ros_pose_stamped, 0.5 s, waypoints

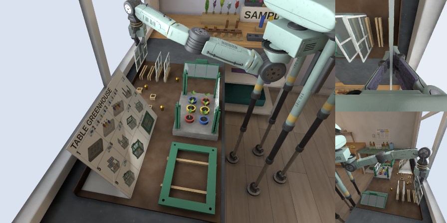R 729 -469 181, -9 -15 -98, 86 -50 0, 3. Base. Camera 939 649 750, -22 -69 -69, -94 33 -2
pose: {position: {x: 0.7285, y: -0.4690, z: 0.1813}, orientation: {x: 0.864, y: 0.496, z: -0.076, w: 0.044}}
gripper: {position: 0.0031}
base: {forward: 0.0000, left: 0.0000, turn_left: 0.000}

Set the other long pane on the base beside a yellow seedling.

pose: {position: {x: 0.7206, y: -0.4290, z: 0.2302}, orientation: {x: 0.864, y: 0.497, z: -0.075, w: 0.044}}
gripper: {position: 0.0000}
